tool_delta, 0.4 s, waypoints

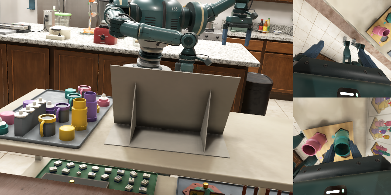R 181 366 1329, 0 100 0, -7 0 -100, 44. L 430 184 1576, 0 100 0, -96 0 -29, 110. Base. Camera 494, 2 29 96, 100 -8 0

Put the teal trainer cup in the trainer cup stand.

R500500510500500500490 B500500500
